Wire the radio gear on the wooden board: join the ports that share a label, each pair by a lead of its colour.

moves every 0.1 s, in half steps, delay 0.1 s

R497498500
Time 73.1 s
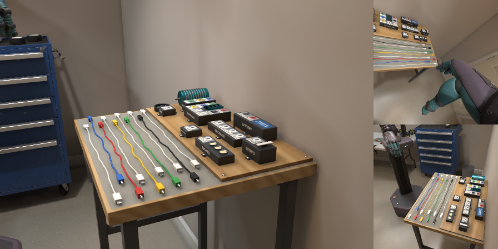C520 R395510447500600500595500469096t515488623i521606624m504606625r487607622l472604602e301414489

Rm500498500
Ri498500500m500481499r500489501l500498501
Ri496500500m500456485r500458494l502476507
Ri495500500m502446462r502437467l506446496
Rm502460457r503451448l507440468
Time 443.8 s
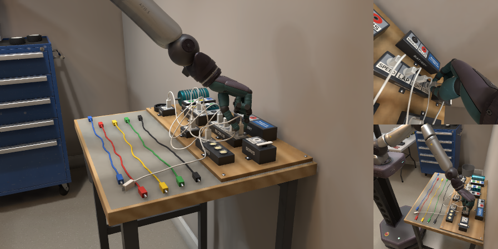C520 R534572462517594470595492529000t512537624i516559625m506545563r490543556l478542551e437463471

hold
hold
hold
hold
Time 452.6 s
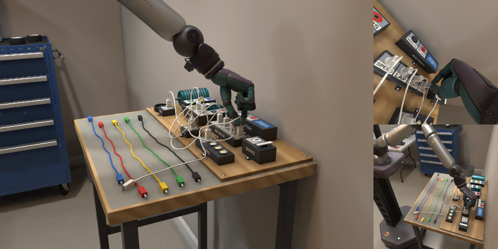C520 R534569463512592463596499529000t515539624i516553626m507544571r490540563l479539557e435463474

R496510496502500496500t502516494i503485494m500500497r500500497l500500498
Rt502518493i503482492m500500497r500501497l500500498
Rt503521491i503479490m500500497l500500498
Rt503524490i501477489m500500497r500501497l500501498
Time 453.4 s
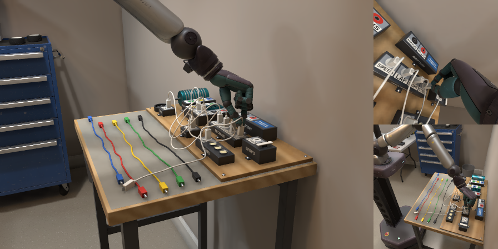C520 R534569463515592464596496529000t511541624i517552625m507544564r490541557l478541551e435464475

R493510490500506500500
R493512490500510500500
R489514489500500500500
R489518489500488498500
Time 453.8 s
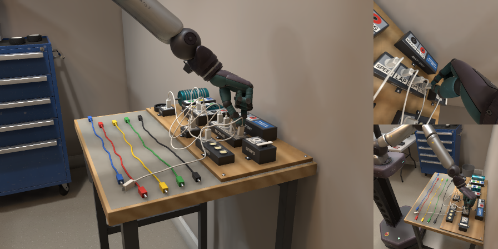C520 R534569463515592464596495527000t511541624i517552626m507545563r490543556l478542551e434464476

R487520487500490498500
R489522487500500500500
hold
hold
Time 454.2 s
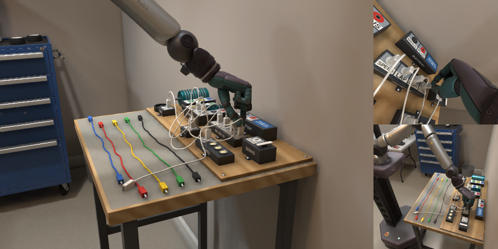C520 R534569462519592465595492531000t511541624i517552626m507545563r490543556l478542551e434463475

R491520491
hold
hold
R490520493498502502500
R490522493
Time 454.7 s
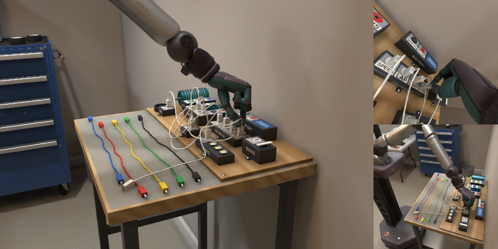C520 R534570463519592465595492529000t511541624i517552626m507545563r490543556l478542551e434464476

R490522493498496502500
R489524491500492504500
R489524489500496504500
R489524489500506504500
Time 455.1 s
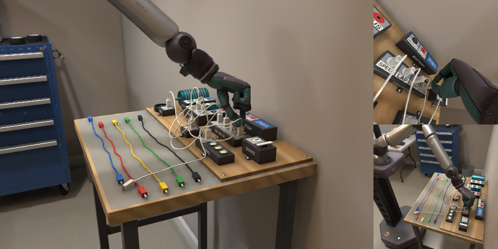C520 R534570463520592465595491531000t511541624i517552626m507545563r490543556l478542551e434464476

hold
hold
hold
hold
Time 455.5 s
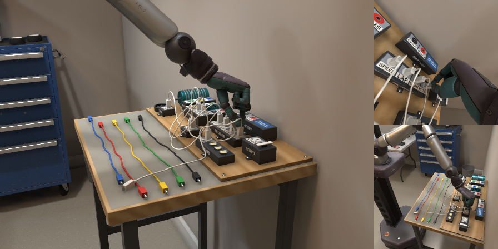C520 R534570463520592466595490529000t511541624i517553626m507545563r490543556l478542551e433465477

R491526491498506504500
hold
R489528491498498504500
R489528489500490504500
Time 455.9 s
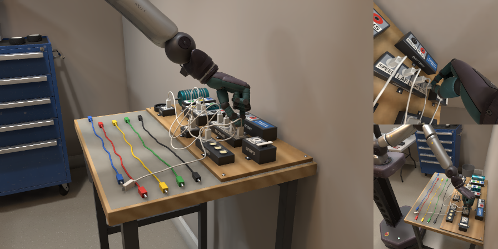C520 R534570463520592465595490528000t511541624i517553626m507545563r490543556l478542551e433466479

R489528487500494504500
R489528487500502504500
hold
R491528489498506506500
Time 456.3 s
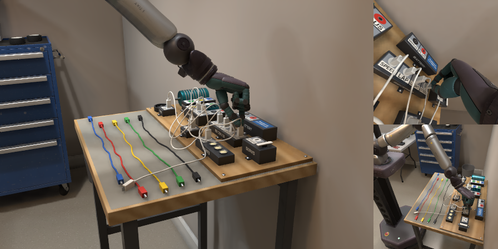C520 R534570463522592466595488530000t511541624i517553626m507545563r490543556l478542551e433465478

hold
hold
hold
R493518490498502502500
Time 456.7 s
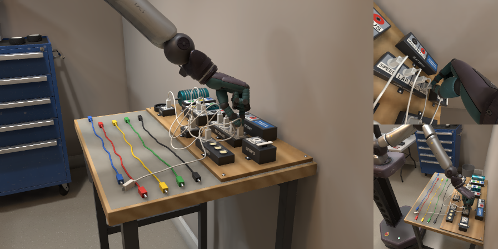C520 R534570463521592466595489529000t511541624i517553626m507545563r490543556l478542551e433465478

R496510494500500502500
R496506496500500500500t507519492i504480491m500500503r500499502l500499501
R498502498t505503498i500497497m500499506r500499504l501499503
R498498496500500500500t504492501i499508500m500499510r500497507l501497506
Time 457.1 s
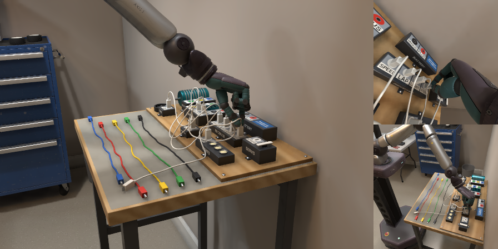C520 R534570463522591466595488529000t511541624i516553626m507545564r490542557l478541552e432465479

R498492498t504490501i499510500r500498507l501498507
R495480508t504490501i499511501m499500505
R491462521t501494500i499506500l500500502
R482436529502500500500t500499500i500501500m500500501r500500502l500500501
